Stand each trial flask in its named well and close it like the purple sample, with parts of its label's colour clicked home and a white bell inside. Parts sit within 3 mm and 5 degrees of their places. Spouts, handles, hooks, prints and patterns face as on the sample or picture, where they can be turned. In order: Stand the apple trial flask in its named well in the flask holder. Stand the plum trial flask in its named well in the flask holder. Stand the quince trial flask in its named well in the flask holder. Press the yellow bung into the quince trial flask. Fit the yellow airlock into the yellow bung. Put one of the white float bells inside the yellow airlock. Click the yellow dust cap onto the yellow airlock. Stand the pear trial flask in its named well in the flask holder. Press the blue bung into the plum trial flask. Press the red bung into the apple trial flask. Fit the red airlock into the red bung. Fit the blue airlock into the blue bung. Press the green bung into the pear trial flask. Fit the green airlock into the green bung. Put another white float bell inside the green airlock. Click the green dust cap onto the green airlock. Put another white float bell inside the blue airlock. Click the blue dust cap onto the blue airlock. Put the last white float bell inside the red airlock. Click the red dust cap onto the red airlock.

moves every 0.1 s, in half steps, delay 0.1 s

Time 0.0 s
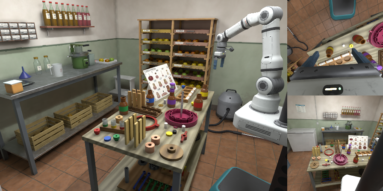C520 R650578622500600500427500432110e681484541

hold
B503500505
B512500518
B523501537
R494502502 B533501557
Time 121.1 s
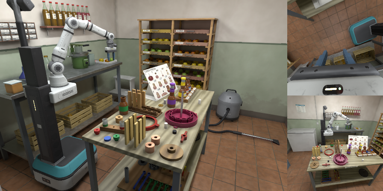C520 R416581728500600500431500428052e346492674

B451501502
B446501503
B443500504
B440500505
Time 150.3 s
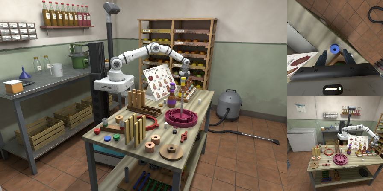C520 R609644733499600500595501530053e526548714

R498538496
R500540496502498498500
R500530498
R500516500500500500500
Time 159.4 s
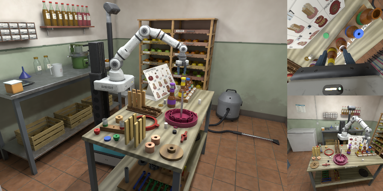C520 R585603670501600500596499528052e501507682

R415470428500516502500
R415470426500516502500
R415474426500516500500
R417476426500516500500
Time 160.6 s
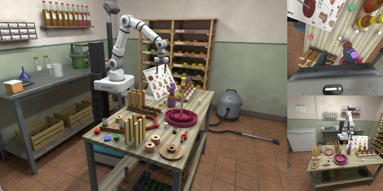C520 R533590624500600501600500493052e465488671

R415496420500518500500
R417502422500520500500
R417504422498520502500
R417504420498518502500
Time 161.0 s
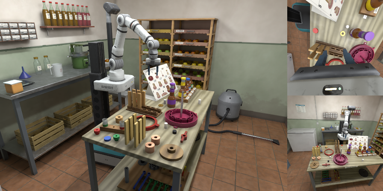C520 R515589608501600501598500480052e458487667

R417506418498518500500
R419510419500520500500
R419514421500520502500
R419518421500520502500
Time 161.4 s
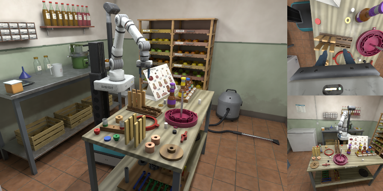C520 R498591592501600500594499467052e454488661

R421520419498520500500
R421522419498520500500
R423524419500518502500
R423530419500518502500
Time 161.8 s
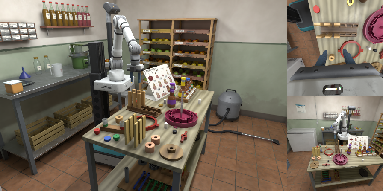C520 R482595576501600500589499454052e451491651

R425534419500520500500
R427536419498520500500
R429540421498518502500
R431544421498518502500
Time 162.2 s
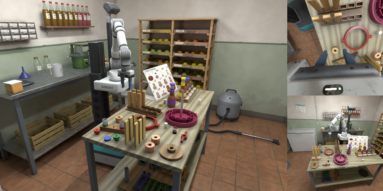C520 R466601559501600501581500442052e447498638

R431548421500520500500
R433550419500520500500
R435552421500518500500
R437556421498518500500
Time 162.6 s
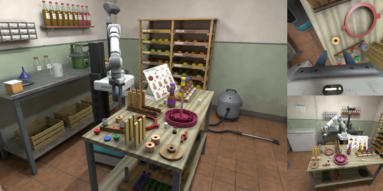C520 R452611543500600501573500431052e442508624

R439558423498518500500
R441562423498518502500
R443564424498516502500
R443566424498516500500
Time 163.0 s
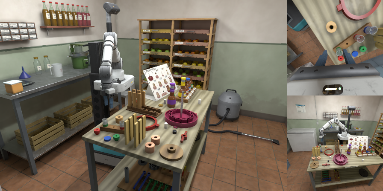C520 R439623527500600501564500423052e437523610

R445568428500514500500
R453566434500510500500
R462562442498506500500
R472546459
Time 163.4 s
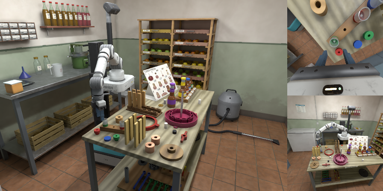C520 R428637512500600501556501417052e431545599

R483532475
R493518488
R496512494500502502500
R498504498
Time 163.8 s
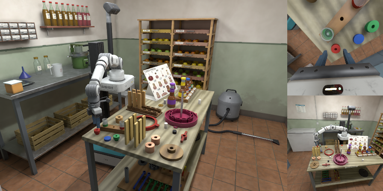C520 R424644506501600500555500416052e429557595

R500500500500500500500
hold
hold
hold
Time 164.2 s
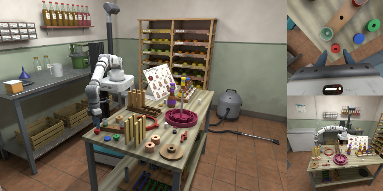C520 R424645506500600500554500416052e429558594

R502512500
R502526498
R502538498
R500536498
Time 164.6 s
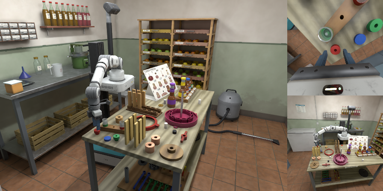C520 R424648506500600500554500416052e429560594

R500528500
R500516500
R500506500
hold
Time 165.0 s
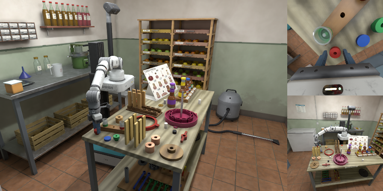C520 R424653506500600500554500416052e429564593

R500500500
R500500500500500500476
hold
hold
hold
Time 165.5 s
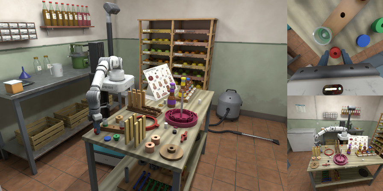C520 R424653506500600500554500416038e429564593

hold
hold
hold
R500500500500500500490
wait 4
R500480500
R502456500
R508422504
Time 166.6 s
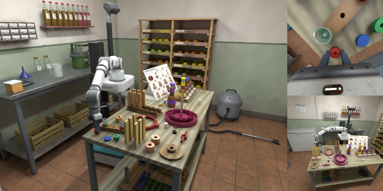C520 R424651506500600500554500416036e429563593

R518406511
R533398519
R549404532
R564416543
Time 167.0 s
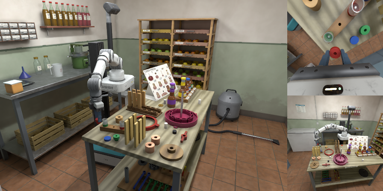C520 R429632508500600500554500416036e431550597

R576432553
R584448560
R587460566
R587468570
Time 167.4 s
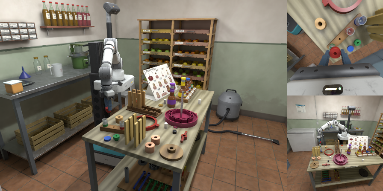C520 R444619519500600500554500416037e438531605

R589474572
R587478574
R587482576
R585482578
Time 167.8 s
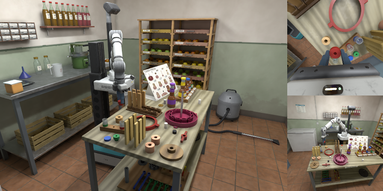C520 R463614534500600500554500416036e447518616

R585482578
R583482580
R581482581
R579482583
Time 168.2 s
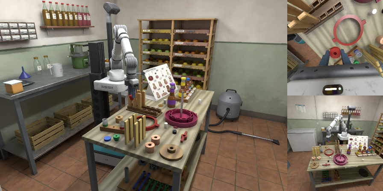C520 R480611550500600500554500416036e454508626

R579482583
R579482583
R579482583
R579482583
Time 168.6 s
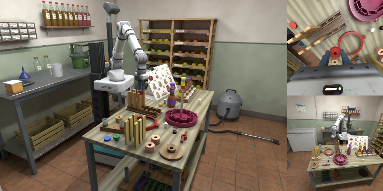C520 R496607567500600500554500416036e460501637

R577482583
R576482585
R576480585
R576482585
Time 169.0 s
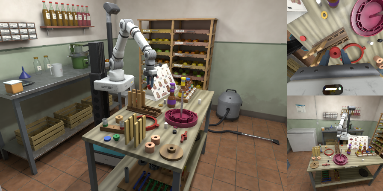C520 R512604584500600500554500416036e465497647

R576482585
R576484585
R578482585
R578482585
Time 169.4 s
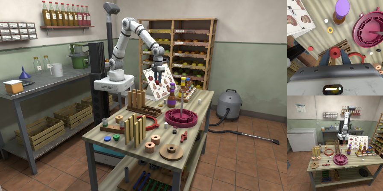C520 R528600602500600500554500416036e470495656

R577482583
R577484583
R579484583
R581484583
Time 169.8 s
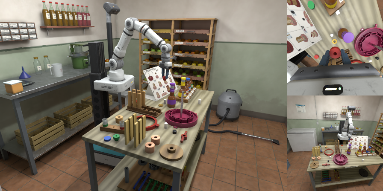C520 R544597619500600500554500416036e475494664

R581486581
R581486581
R581486581
R583490582
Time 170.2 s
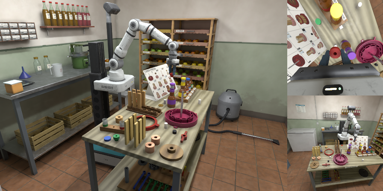C520 R561594636500600500554500416036e482496669

R583494580
R585502578
R585510578
R581526573
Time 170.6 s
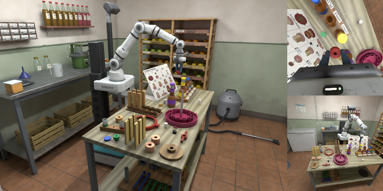C520 R578593652500600500554500416036e493502675

R573542567
R558560550
R539568534
R519558517
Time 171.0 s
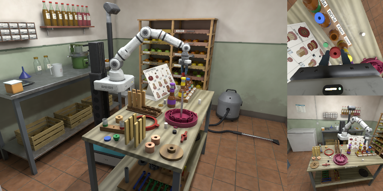C520 R592603664500600500554500416036e505511679

R508540506
R500524502500500500500
R500514500
hold
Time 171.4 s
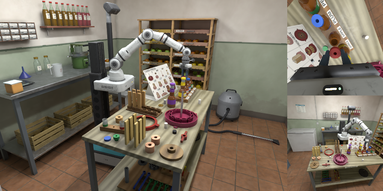C520 R594611666500600500554500416036e509516680

hold
hold
R512508508
R523520519
R525532519
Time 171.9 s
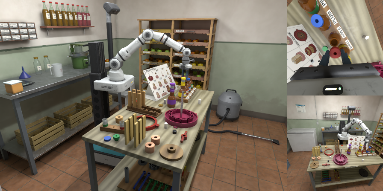C520 R595611666500600500554500416036e510517680

R517534513
R506530504
R502526502
R500522500
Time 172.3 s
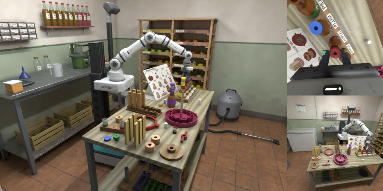C520 R599618669500600500554500416036e514522681

R500522500
hold
hold
hold
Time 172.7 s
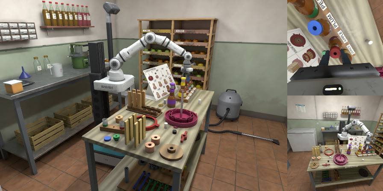C520 R598620669500600500554500416036e515523681

R500522500
R500530500
R498538500
R498538500
R498540500
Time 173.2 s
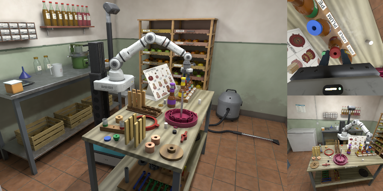C520 R598621669501600500554499416036e515523681

R498538500
R498524500
R498510500
R498506500
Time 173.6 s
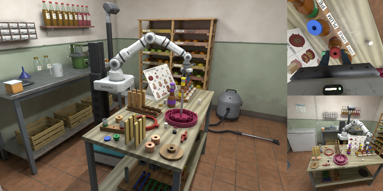C520 R598621669502600500555499416036e515523681

hold
hold
R498500500
R498494500
R498492500500496502500
